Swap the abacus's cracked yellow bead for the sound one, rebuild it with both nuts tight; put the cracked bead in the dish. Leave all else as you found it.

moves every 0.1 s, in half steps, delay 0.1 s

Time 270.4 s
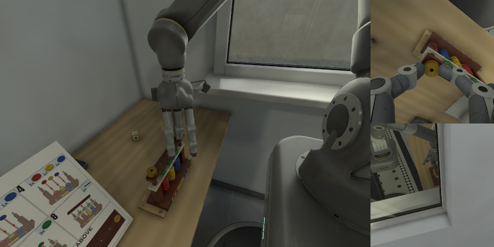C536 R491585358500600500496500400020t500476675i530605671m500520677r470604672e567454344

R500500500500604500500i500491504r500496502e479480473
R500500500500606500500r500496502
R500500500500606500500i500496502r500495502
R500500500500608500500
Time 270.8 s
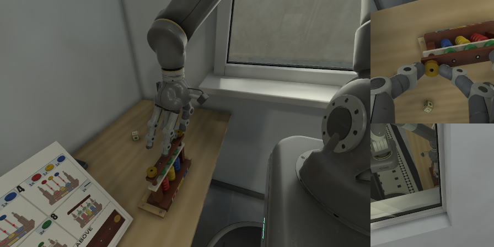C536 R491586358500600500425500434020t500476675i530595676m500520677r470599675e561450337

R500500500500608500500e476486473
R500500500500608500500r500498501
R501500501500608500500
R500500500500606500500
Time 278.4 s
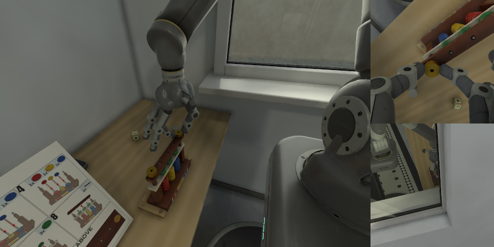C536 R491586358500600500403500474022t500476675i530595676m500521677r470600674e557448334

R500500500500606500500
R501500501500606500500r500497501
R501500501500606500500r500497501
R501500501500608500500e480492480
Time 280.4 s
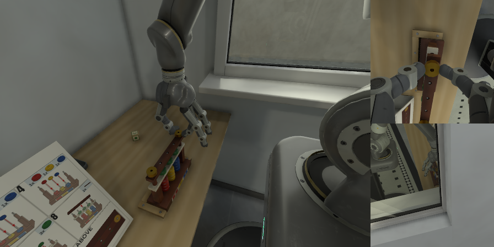C536 R491586358500600500593500463021t500476675i530595676m500521677r470595676e540442316

R500500500500500500500
hold
R500500500500498500500t500507498m500489497e506500505
R500500500500494500500t500499500m500499500
R500500500500482500500t500498500m500501500
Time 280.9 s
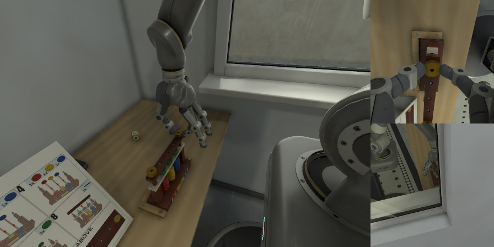C536 R491586358500600500593500464022t500476675i530595676m500521678r470595676e541442316

R499500499500468500500t500498500m500502500
R500500500500446500500t500497500m500503500
R501500501500418500500t500497500m500503500
R500500500500402500500i500502499m500503500r500502499
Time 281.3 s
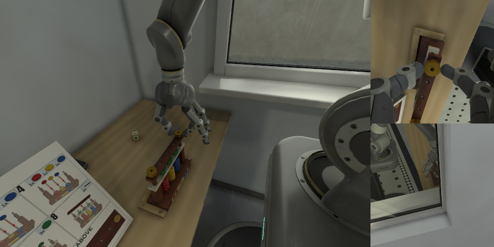C536 R491586358500600500600500496029t500473676i530595676m500525678r470595676e542442317

R500500500500398500500t500498500i500515492r500515492e516502515
R500500500500398500500i500517491m500502500r500517491
R501500501500398500500t500499500i500516490r500516490
R500500500499396501500t500499500i500514490r500515489
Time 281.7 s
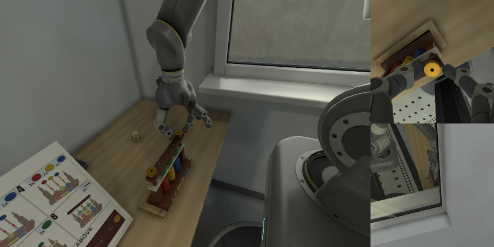C536 R491586358500600500573499568034t500471676i530610669m500527678r470609669e545443320

R499500499499394501500i500512491r500513490
R499500501500394500500i500509493e517504520
R500500500500394500500
R500500500500392500500
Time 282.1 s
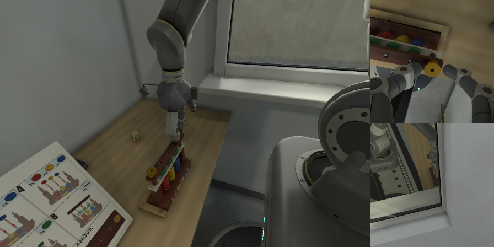C536 R491586358500600500491500600035t500470676i530623658m500528678r470623658e548444324

R500500500500392500500r500501499
R500500500500394500500i500501499e521508524
R500500500500394500500
R500500500500392500500
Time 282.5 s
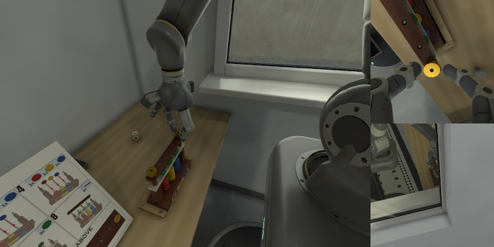C536 R491586358500600500420500561035t500470676i530624657m500528678r470624657e552445329

R500500500500392500500e524512527
R501500499499394499500
R500500500499394499500
R500500500500392500500e527516530
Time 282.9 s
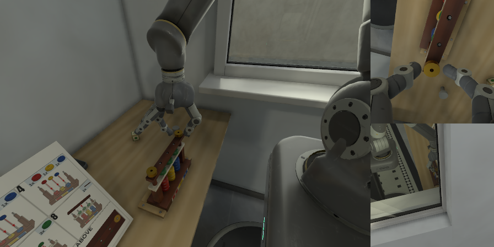C536 R491586358500600500400500493035t500470676i530625657m500528678r470624657e558448335

R500500500500392500500
R501500499500394500500
R500500500500392500500e529522531
R500500500500392500500
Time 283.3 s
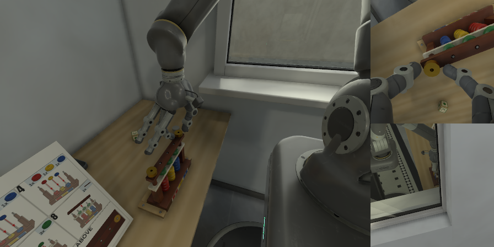C536 R491586358500600500438500421035t500470676i530625657m500528678r470624657e564452341

R500500500500396500500
R500500500500402500500
R500500500500416500500
R500500500500436500500e515516519
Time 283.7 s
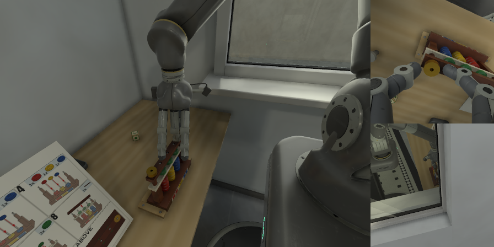C536 R491586358500600500511500401035t500470676i530625657m500528678r470624657e569457347

R500500500500466500500
hold
hold
hold
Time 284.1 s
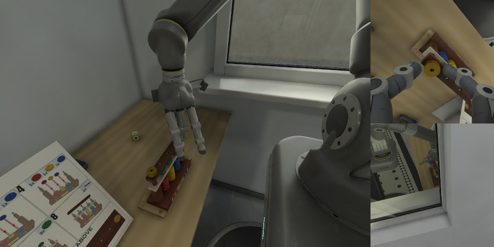C536 R491586358500600500533500406035t500470676i530625657m500528678r470624657e570458348

Rt500505500m500495500
Rt500504500m500497500
Rt500504499i500498502m500493498r500498502
Rt500503500i500499500m500496500r500501500
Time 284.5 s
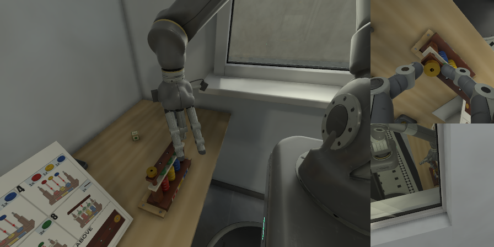C536 R491586358500600500532500405027t500473676i530625657m500524678r470624657e570458348

Rt500504500m500496500
Ri500501499m500502501
Rt500503499i500503497m500495498r500499501
Rt500508497i500500499m500486495r500496503
Rt500513495i500495504m500478491r500492506
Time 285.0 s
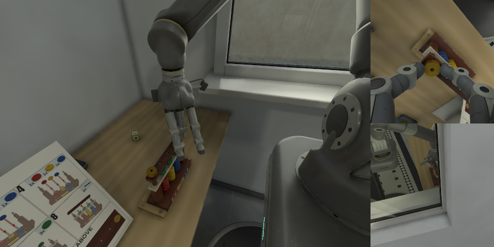C536 R491586358500600500532500405023t500476676i530621661m500522678r470624658e570458348

Ri500493505r500492506
R500500500500506500500t500513495i500495504m500479492r500492506
R500500500500530500500i500497502r500492505
R500498500500556500500i500499500r500492505
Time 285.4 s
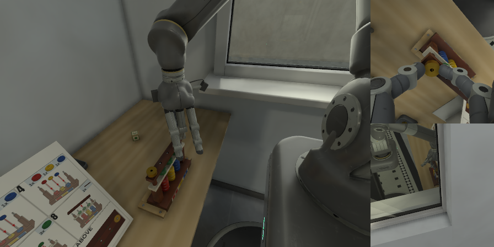C536 R491586358500600500528500404020t500477675i530609669m500520677r470614666e569457347

R500500500500580500500i500499501r500492505
R500500500500596500500i500496502r500492505e480480477
R500500500500604500500i500494503r500492505
R500500500500606500500i500496502r500491504
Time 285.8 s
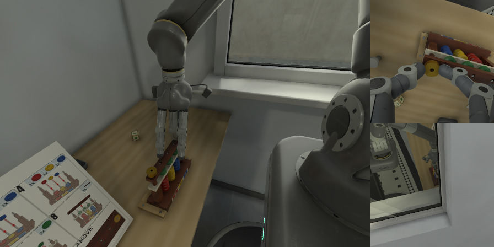C536 R491586358500600500465500406020t500477675i530606671m500520677r470604672e564453342

R500498500500608500500i500495503r500493503e474480469
R500500500500608500500i500494503r500495502
R500500500500608500500
R500500500500606500500e476486473
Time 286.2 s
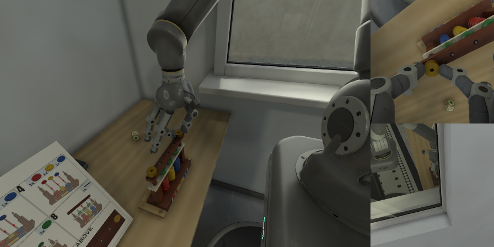C536 R491586358500600500404500473020t500477675i530598675m500520677r470595676e558448335

R500500500500606500500i500497501
R500500500500608500500
R500500500500608500500
R500498500500606500500e482492481
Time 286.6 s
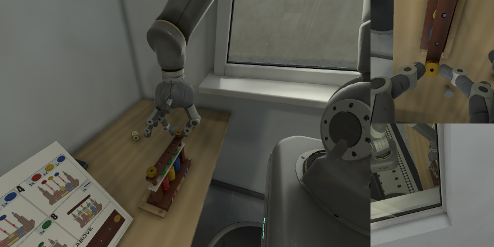C536 R491586358500600500410500543020t500477675i530595676m500520677r470595676e553445329

R500500500500608500500
R500500500500608500500
R500498500500608500500
R500500500500606500500
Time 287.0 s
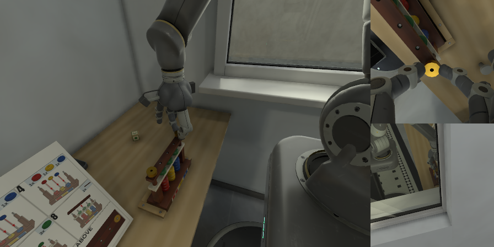C536 R491586358500600500471500596020t500477675i530595676m500520677r470595676e548444325

R500500500500606500500e488496484
R500500500500608500500
R500500500500608500500
R499500499501606499500
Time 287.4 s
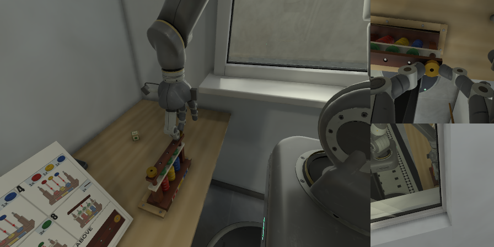C536 R491586358500600499550500586020t500477675i530595676m500520677r470595676e545443321

R500500500501606499500
R500500500501604501500e491496489
R500500500501602501500
R501500499500600500500
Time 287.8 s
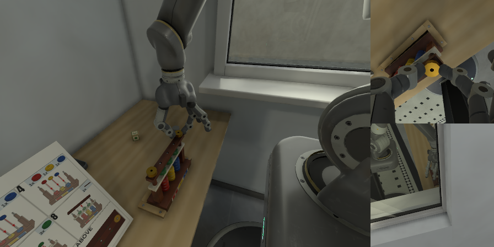C536 R491586358500600500597500524020t500477675i530595676m500520677r470595676e542442318

R499500499500588500500
R500500500500572500500
R500500500500544500500
R500500500500516500500
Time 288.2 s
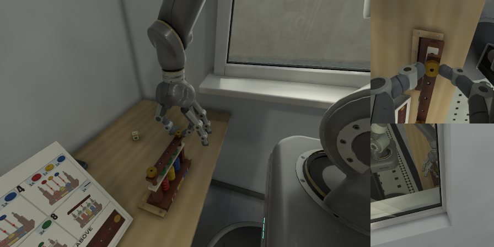C536 R491586358500600500593500463020t500477675i530595676m500520677r470595676e540442316

hold
hold
R500500500500496500500t500508498i500499500m500487496
R500500500500490500500t500501500i500499500m500498500
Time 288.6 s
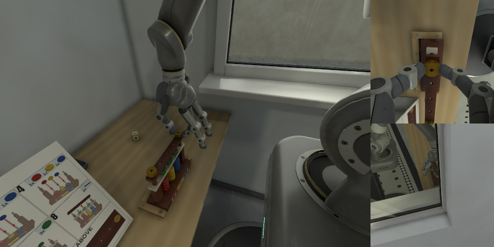C536 R491586358500600500592500461020t500477675i530595676m500520677r470595676e540442316

R500500500500474500500t500499500i500501500m500501500
R500500500500456500500t500498500i500501500m500502500
R500500500500432500500t500497499m500503499e512502514
R500500500500410500500t500496500m500503500
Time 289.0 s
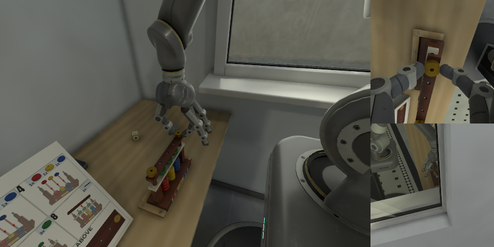C536 R491586358500600500599500486026t500474676i530596676m500523678r470595676e541442317

R501500501500398500500m500503500
R500500500500394500500i500507497m500503500r500507497
R500500500500394500500i500517491r500516492
R500500500500392500500t500499500i500517490m500502500r500517490e517504518
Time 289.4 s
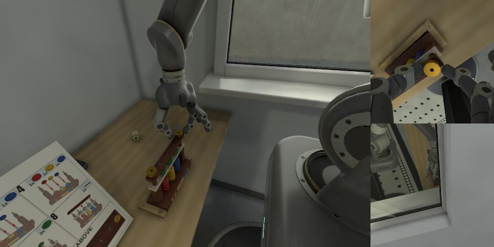C536 R491586358500600500580500559032t500471675i530600674m500526678r470599674e544443320

R500500500500392500500t500499500i500514491r500516489
R500500500500394500500t500499500i500511492r500514489
R499500499500394500500i500510492r500510492
R500500500500392500500t500499500i500507494r500507495e520508523
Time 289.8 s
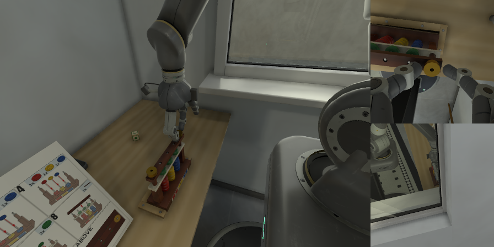C536 R491586358500600500511500599034t500470676i530619662m500528678r470619661e547443323

R500500500500392500500r500504497
R501500501500394500500i500502498
R500500500499394499500
R500500500499394499500i500501499r500502498e521512527
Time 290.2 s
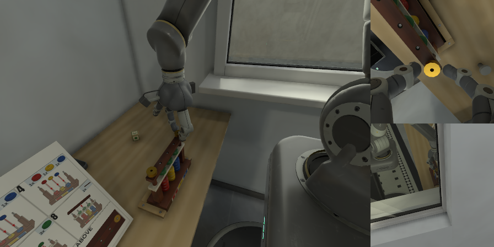C536 R491586358500600500434500575035t500470676i530623658m500528678r470622659e552445328

R500500500500394500500i500503497r500504496
R500500500500394500500r500504496
R499500499500394500500e526514531
R500500500500394500500r500504496
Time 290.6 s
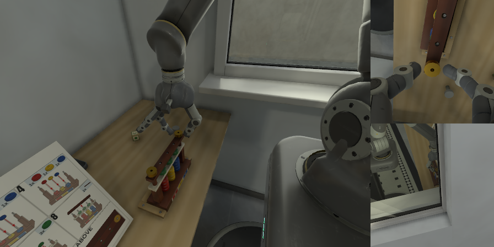C536 R491586358500600500400500493035t500470676i530622659m500528678r470622659e557448334

R501500501500394500500r500503497
R500500500500394500500
R499500499500392500500e527522532
R501500499500394500500
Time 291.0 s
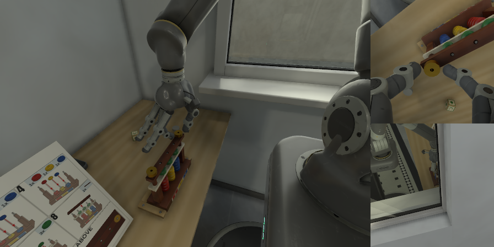C536 R491586358500600500430500429035t500470676i530622659m500528678r470621660e563452340

R500500500500396500500
R500500500500396500500
R500500500500398500500r500503497e524526530
R501500501500400500500
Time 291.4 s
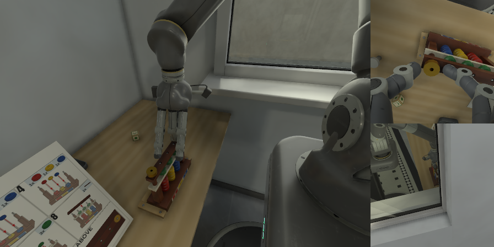C536 R491586358500600500502500400035t500470676i530622659m500528678r470621660e569457347

R500500500500410500500
R499500499500426500500r500503497
R500502500501454499500
hold
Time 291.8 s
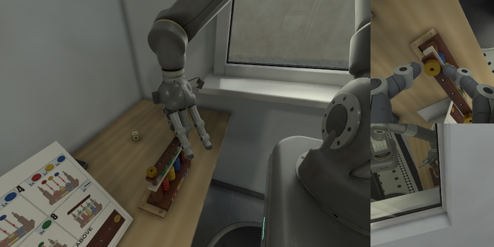C536 R491586358500600500561500421035t500470676i530622659m500528678r470620662e571460350

R500500500500498500500r500503497
hold
Rt500501500i500502498m500499500r500506495
Rt500509500m500491500
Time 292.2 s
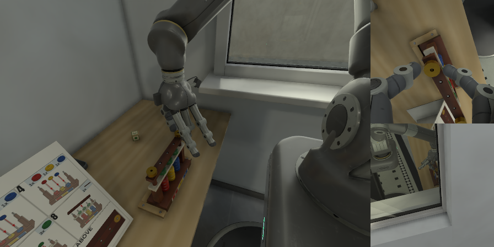C536 R491586358500600500563500423035t500470676i530622659m500528678r470618663e571460350

Rt500502500m500497500
Ri500503497m500500501
Rt500502499m500497499
Rt500508498i500501499m500488496r500498502
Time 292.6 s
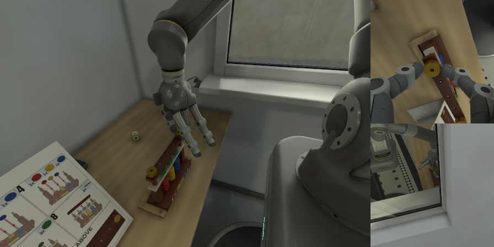C536 R491586358500600500563500423028t500473676i530621660m500524678r470624657e571460350

Rt500513496i500497502m500480493r500494505
Rt500514495i500494505m500479492r500490508
Ri500493505
R500498500500520500500t500513496i500495503r500492506
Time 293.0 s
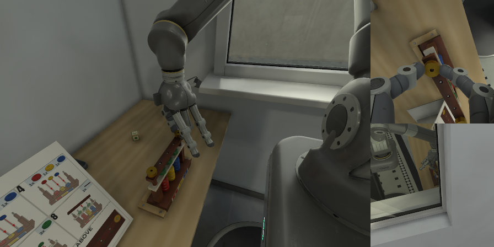C536 R491586358500600500562500421022t500476675i530612667m500521677r470615665e571460350

R500498500500548500500i500496503r500492505e494492492
R500500500500574500500i500493504r500492505
R500500500500592500500i500493504r500492505
R499498499500602500500i500496502r500492505
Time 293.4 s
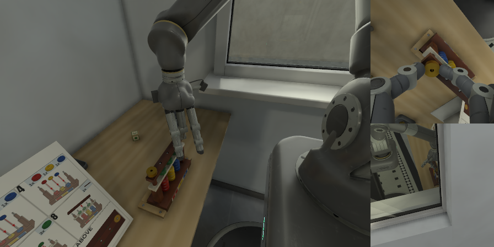C536 R491586358500600500516500401021t500476675i530605672m500521677r470606671e568457347

R500498500500604500500i500495503r500492504e480478474
R500500500500606500500
R500500500500606500500i500495502r500496502
R500498500500606500500i500498501r500496502e477480472
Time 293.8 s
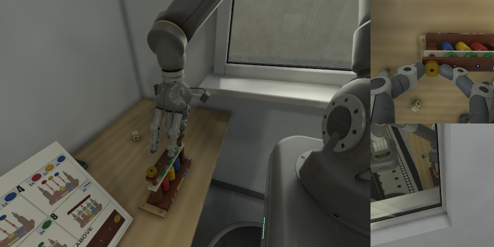C536 R491586358500600500440500420021t500476675i530600674m500521677r470598675e563452341

R500498500500606500500i500498501
R500500500500606500500i500497501r500497501
R500500500500608500500
R500498500500610500500e479486473
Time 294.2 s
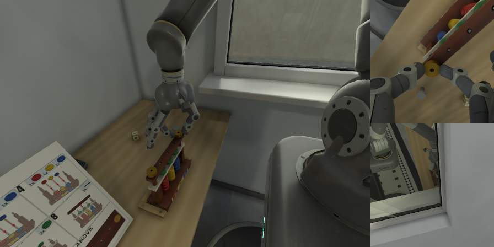C536 R491586358500600500400500490021t500476675i530596676m500521677r470594676e557448334

R500500500500612500500i500498501
R500500500500612500500
R500498500500608500500
R500500500500606500500e482492478
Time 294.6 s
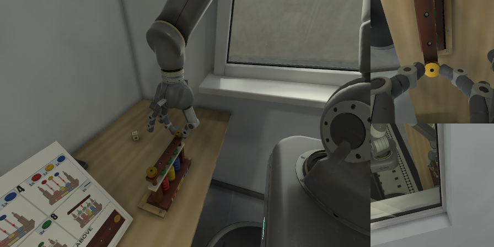C536 R491586358500600500427500568021t500476675i530595677m500521677r470594676e551445328

R500500500500606500500
R500498500501606501500
R500498500501606501500
R501500499500604500500e488496486
